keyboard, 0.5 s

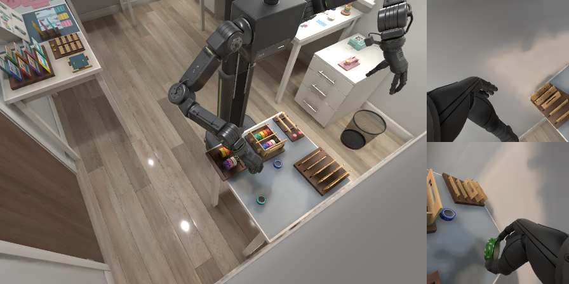R 177 863 419, 12 98 -16, 85 -18 -49, 23, tips 12 14 104, 13 63 105, 5 38 53, -8 35 48, -18 34 43. L 585 549 599, 0 100 0, -53 0 85, 81, tips 13 10 103, 18 -89 104, 3 -90 105, -11 -90 102, -24 -88 86. Base. Camera 986, 1 84 54, 100 -1 0

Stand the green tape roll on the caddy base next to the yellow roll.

R> a69 r3 w48 i25 e9 l19 x15
